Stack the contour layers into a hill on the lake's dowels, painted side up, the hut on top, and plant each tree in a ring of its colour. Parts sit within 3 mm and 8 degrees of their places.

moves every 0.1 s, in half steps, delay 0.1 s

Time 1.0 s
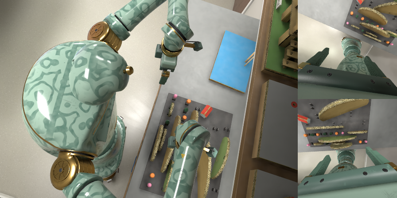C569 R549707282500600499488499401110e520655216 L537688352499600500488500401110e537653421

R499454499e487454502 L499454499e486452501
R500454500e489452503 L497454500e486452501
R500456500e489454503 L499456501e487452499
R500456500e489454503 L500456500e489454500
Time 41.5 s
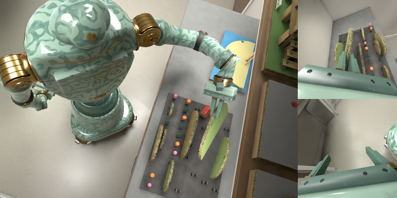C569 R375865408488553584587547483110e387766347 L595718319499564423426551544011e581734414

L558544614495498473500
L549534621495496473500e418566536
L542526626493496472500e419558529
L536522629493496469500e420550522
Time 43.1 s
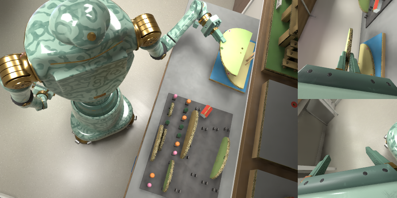C569 R375865408488553584587547483110e386766346 L621739420559507419494600504011e543763415

L504512525494494492500
L502506510
L501502501499498499500
hold
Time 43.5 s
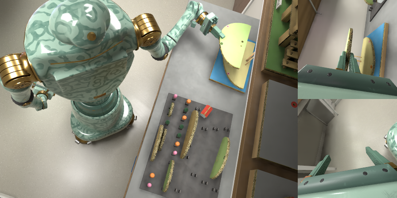C569 R375865408488553584587547483110e386766346 L622741425562500421500600500011e544762414

hold
hold
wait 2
L508500497
L517498494
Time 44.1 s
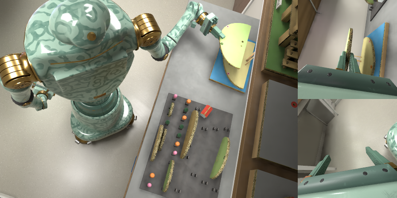C569 R375865408488553584587547483110e386766346 L623741424562500422500600500011e545762414

L532498489
L545498484501502501500
L554500479
L556500478500500503500
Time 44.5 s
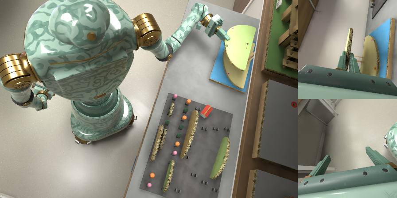C569 R375865408488553584587547483110e386766346 L631741421561501421500600500011e552760412

L553502478502500504500e545482481
L550502481e542480484
L538504486501500501500e532484489
L522506491501500501500e518492492
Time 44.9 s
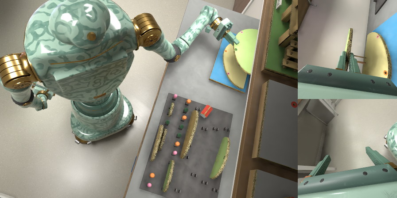C569 R375865408489553584587547483110e386766347 L641742417561502420498600501011e560756409

L508510497
L503512500
L500514500
L500516500
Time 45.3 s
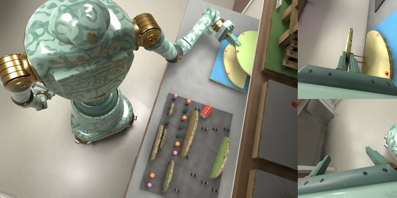C569 R375865408488553584587547483110e386766346 L642745416561503420497600502011e560756408

L499516501
L500518500
L500520500
L500524500
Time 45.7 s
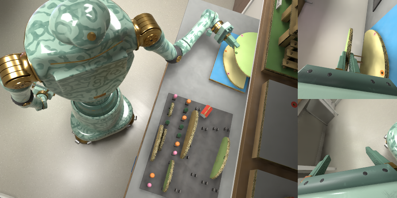C569 R375865408488553584587547483110e386766346 L642749417560503420497600502011e560756408

L501530501
L501534501
L500534500
L500528500e504498493
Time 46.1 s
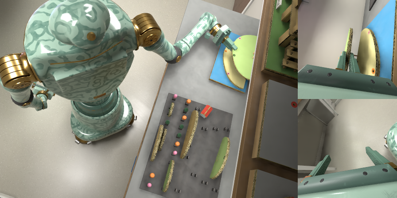C569 R375865408488553584587547483110e386766346 L642756417560503420497600502011e560757408

L500514500
hold
hold
hold
hold
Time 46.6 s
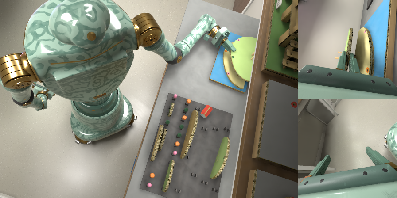C569 R375865408488553584587547483110e386766347 L642757417560503420497600502011e560756407

L500500500500500500513
hold
hold
hold
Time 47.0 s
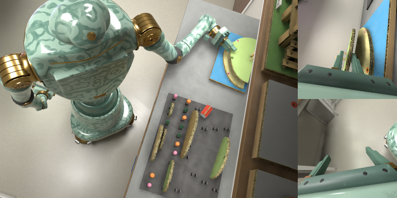C569 R375865408488553584587547483110e386766347 L642757417560503420497600502025e560756407

L500498500500500500512
hold
L500498500500500500513
hold
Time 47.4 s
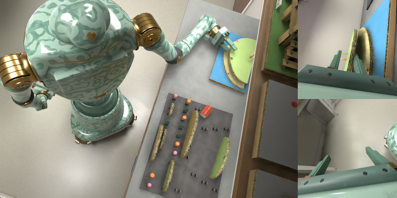C569 R375865408488553584587547483110e386766347 L642757417560503420497600502050e560756407

L500498500500500500512
hold
hold
L494500503
L483502506
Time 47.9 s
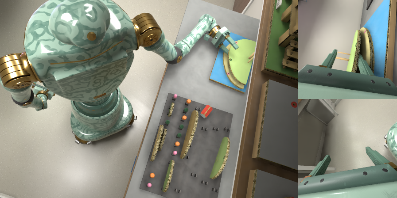C569 R375865408488553584587547483110e386766347 L642757417560504420497600502062e560756407

L469504513
L462504514
L467504513
L476504508
